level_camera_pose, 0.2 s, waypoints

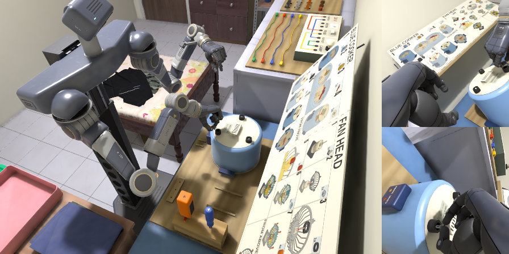R 23 796 769, 40 87 -29, 58 0 82, 0, tips 17 36 107, 19 54 108, 7 45 65, -10 42 58, -22 41 53. L 55 690 1039, 30 79 -54, -38 62 69, 22, tips 15 -21 124, 15 -73 126, 7 -44 74, -10 -40 66, -21 -40 59. Base. Camera 1003, -7 71 70, 99 10 0
R506699442540587471558500582000t500500500i500500500m500500500r500500500l500500500 L514672510530579446462562569022t500500500i500500500m500500500r500500500l500500500 B500500500

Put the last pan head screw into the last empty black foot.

R507699442546584472558495582000t501504498i501496498l501500501 L514672510530579446462562569023t501500500
